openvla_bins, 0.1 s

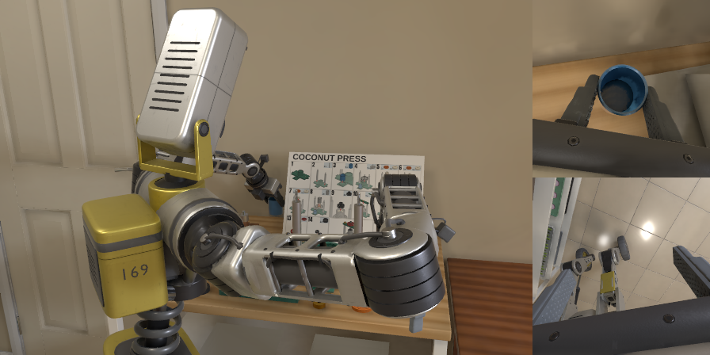R 222 224 948, 3 95 30, 37 27 -89, 110. L 29 80 1845, 41 56 72, 80 15 -58, 49. Base. Camera 720, -3 -95 -30

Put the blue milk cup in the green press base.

128 128 128 128 128 128 255 117 127 113 128 128 128 104 128 128 128
